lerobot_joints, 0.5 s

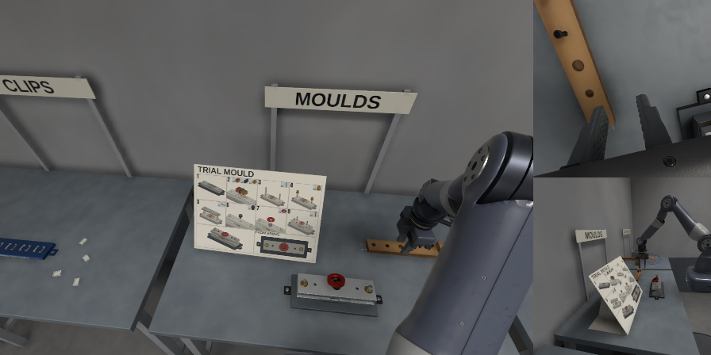R joints 17 48 84 1 48 -115, 520 -135 116, 0 1 -100, -99 -14 0, 32. Torso joints 586. Base. Camera 21 172 796, 70 17 -69, 24 -97 0
{"j1.pos": 16.6, "j2.pos": 47.9, "j3.pos": 84.3, "j4.pos": 0.6, "j5.pos": 47.9, "j6.pos": -115.2, "grip.pos": 29, "t1.pos": 585.9, "forward.pos": 0.0, "left.pos": 0.0, "turn_left.pos": 0.0}

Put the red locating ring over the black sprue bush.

{"j1.pos": 22.1, "j2.pos": 60.5, "j3.pos": 64.2, "j4.pos": 0.3, "j5.pos": 55.1, "j6.pos": -120.6, "grip.pos": 29, "t1.pos": 585.9, "forward.pos": -0.1, "left.pos": 0.0, "turn_left.pos": 0.0}
